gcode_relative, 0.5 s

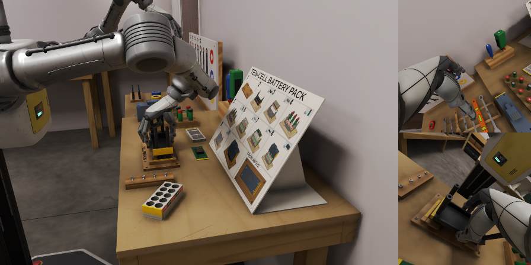R 480 -75 50, 0 0 -100, -100 0 0, 54, tips 12 13 134, 26 83 135, 7 84 135, -11 47 60. L 560 368 326, 0 0 -100, -100 0 0, 104, tips 9 10 133, 25 -112 135, 6 -113 135, -11 -113 131. Base. Camera 419 -1038 448, 18 91 -36, 98 -21 -2

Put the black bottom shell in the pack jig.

T1 G91 G1 X-0.4 Y-1.8 Z-0.1 A0.0 B0.0 C0.0 S39.1
T1 M100 (thumb) 0.9 2.2 0.2
